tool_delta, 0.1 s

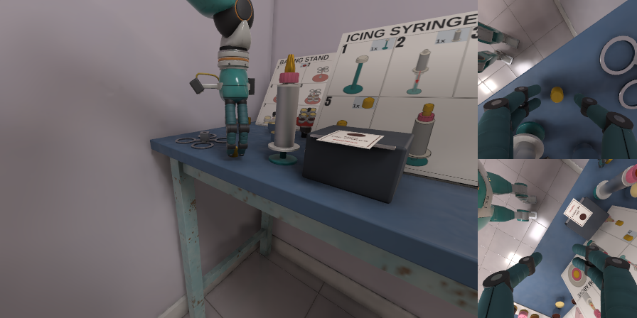R 206 -132 173, 0 100 0, 13 0 99, 46, tips 0 -32 146, 12 31 147, -12 31 147. L -12 108 405, -1 100 -1, -19 0 98, 50, tips 0 34 146, 12 -33 147, -12 -33 147. Base. Camera 135, 0 33 94, 100 0 0

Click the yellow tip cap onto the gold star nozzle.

R500500500500500500501t500500500i500500500m500500500 L499501509500500500490t500494500i500505500m500506500 B500500500
